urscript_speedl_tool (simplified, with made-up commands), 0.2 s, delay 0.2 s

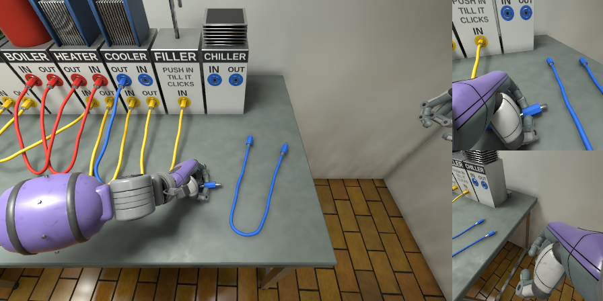R 403 310 282, -42 87 -26, -17 20 96, 16, tips 17 25 107, 17 68 108, 6 43 74, -10 40 66. L -46 504 272, 53 85 0, 0 0 -100, 4, tips 18 -31 106, 19 -56 107, 6 -43 73, -10 -40 64. Base. Head 0 52. Camera 501, 0 79 62, 100 0 0

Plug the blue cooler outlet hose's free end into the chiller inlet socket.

right: speedl(in_tool([0.000, 0.000, 0.000, 0.00, 0.00, 0.00]), a=5)
right: rq_move(214)
right: set_thumb([0.000, 0.000, 0.000])
right: set_index([0.000, 0.000, 0.000])
right: set_middle([0.000, 0.000, 0.000])
right: set_ring([0.000, 0.000, 0.000])
left: speedl(in_tool([0.000, 0.000, 0.000, 0.00, 0.00, 0.00]), a=5)
left: rq_move(255)
left: set_thumb([0.001, -0.004, -0.005])
left: set_index([-0.001, 0.004, -0.005])
left: set_middle([0.000, 0.000, -0.006])
left: set_ring([0.000, -0.002, -0.008])
set_base([0.000, 0.000, 0.00])
set_head([0.00, 0.00])
